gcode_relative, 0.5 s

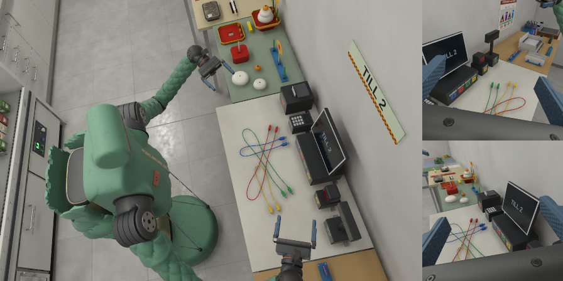R 656 -341 1339, 39 91 -10, 91 -37 19, 110. L 526 373 1308, 48 -87 -11, -87 -47 -15, 110. Base. Camera 479 -550 2468, -5 47 -88, 97 -17 -15

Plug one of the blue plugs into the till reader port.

T1 G91 G1 X19.0 Y71.4 Z-56.2 A-12.5 B-5.8 C11.3 S33.7
T2 G91 G1 X0.5 Y0.0 Z-0.2
M100 (base) -0.1 -0.3 0.0
